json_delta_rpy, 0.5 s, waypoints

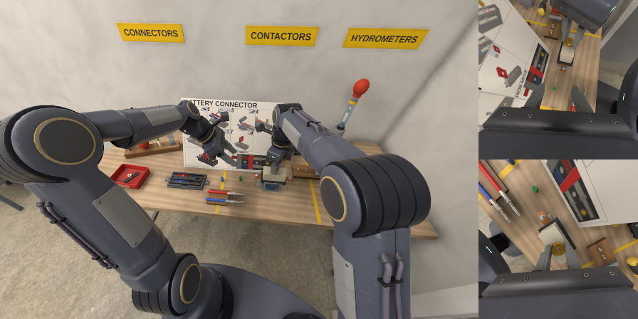R 499 58 116, 0 0 -100, 97 -22 0, 27. L 461 214 154, 24 -56 -79, -92 -39 0, 54. Base. Head 21 46. Camera 48 31 609, 65 25 -72, 36 -93 0

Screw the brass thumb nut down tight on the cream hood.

{"right": {"position": {"x": -0.8, "y": -0.5, "z": -0.7}, "rotation": {"roll": -0.3, "pitch": 0.4, "yaw": -30.5}, "grip": 0.20}, "left": {"position": {"x": 0.1, "y": 0.1, "z": 0.0}}, "base": {"forward": 0.1, "left": 0.0, "turn_left": 0.0}, "head": {"pan": 0.1, "tilt": 0.0}}
